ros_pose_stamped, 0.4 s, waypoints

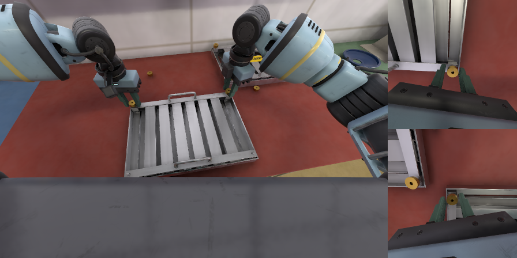R 569 -136 60, 2 2 -100, -92 -39 -2, 32. L 507 224 57, 0 1 -100, 0 100 1, 32. Base. Head 0 60. Camera 190 0 418, 50 0 -87, 0 -100 0
right_pose: {position: {x: 0.5694, y: -0.1363, z: 0.0603}, orientation: {x: -0.835, y: 0.550, z: -0.001, w: 0.012}}
right_gripper: {position: 0.0315}
left_pose: {position: {x: 0.5072, y: 0.2236, z: 0.0573}, orientation: {x: 0.000, y: 1.000, z: 0.003, w: 0.002}}
left_gripper: {position: 0.0319}
base: {forward: 0.0000, left: 0.0000, turn_left: 0.000}
head: {pan: -0.001, tilt: 1.048}

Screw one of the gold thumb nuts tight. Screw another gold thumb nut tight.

right_pose: {position: {x: 0.5686, y: -0.1368, z: 0.0600}, orientation: {x: -0.991, y: 0.136, z: 0.000, w: 0.018}}
left_pose: {position: {x: 0.5066, y: 0.2234, z: 0.0579}, orientation: {x: -0.435, y: 0.901, z: 0.003, w: 0.000}}
base: {forward: 0.0000, left: 0.0001, turn_left: 0.000}
head: {pan: -0.002, tilt: 1.046}
